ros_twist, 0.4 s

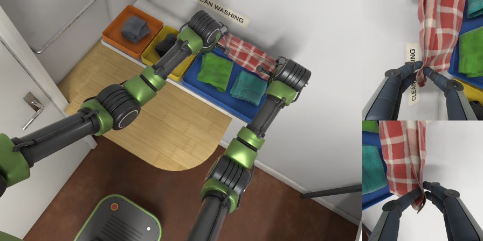R 890 -235 526, 88 10 -47, 46 5 88, 0, tips 0 -10 146, 12 7 148, -12 8 148. L 891 9 527, 87 -15 -47, -46 8 -88, 0, tips 0 10 146, 12 -8 148, -12 -6 147. Base. Camera 205 -110 1284, 37 9 -93, 50 -86 11

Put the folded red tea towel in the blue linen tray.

right_twist: {linear: {x: 0.021, y: 0.001, z: -0.019}, angular: {x: 0.00, y: 0.03, z: 0.00}}
right_gripper: {position: 0.000}
right_thumb: {thumb_x: 0.000, thumb_y: 0.000, thumb_z: 0.000}
right_index: {index_x: 0.000, index_y: 0.000, index_z: 0.000}
right_middle: {middle_x: 0.000, middle_y: 0.000, middle_z: 0.000}
left_twist: {linear: {x: 0.000, y: 0.000, z: -0.018}, angular: {x: -0.01, y: 0.03, z: 0.00}}
left_gripper: {position: 0.000}
left_thumb: {thumb_x: 0.000, thumb_y: 0.000, thumb_z: 0.000}
left_index: {index_x: 0.000, index_y: 0.000, index_z: 0.000}
left_middle: {middle_x: 0.000, middle_y: 0.000, middle_z: 0.000}
cmd_vel: {linear: {x: 0.000, y: 0.000}, angular: {z: 0.000}}
